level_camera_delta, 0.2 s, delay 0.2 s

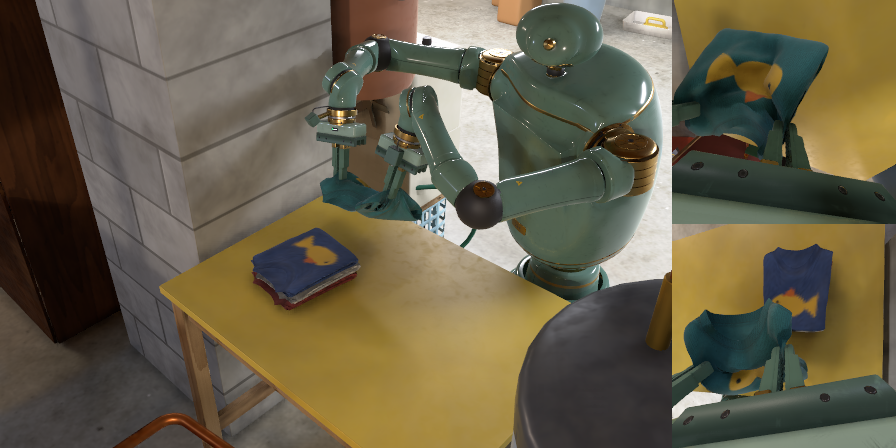R -20 862 1429, -6 95 -32, -79 15 59, 5. L 92 863 1347, -29 95 -12, 74 15 -66, 7. Base. Camera 1098, -2 58 82, 100 3 0

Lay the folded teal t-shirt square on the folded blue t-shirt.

R475505508501509500499 L469505499501509500500 B500500500
